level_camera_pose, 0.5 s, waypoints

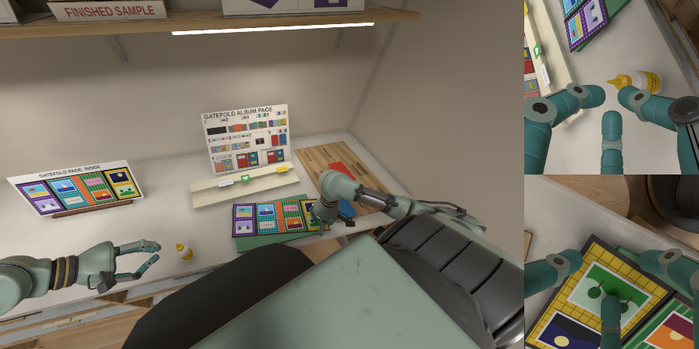R 239 655 311, 8 99 -8, -98 6 -17, 47, tips 0 -35 147, 29 18 148, -23 12 144. L -302 507 157, 60 67 44, 24 37 -90, 14, tips 0 15 147, 13 -7 147, -14 -7 147. Base. Head -29 49. Camera 685, 0 75 66, 100 0 0
R560664328508599492402506483047t500500500i500500500m500500500 L425627289560567544524537410014t500500500i500500500m500500500 B500500500 E500500

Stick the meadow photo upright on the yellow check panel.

R561664326508599491402506483072t500499500i502500499m470518503 L424627290m500501500
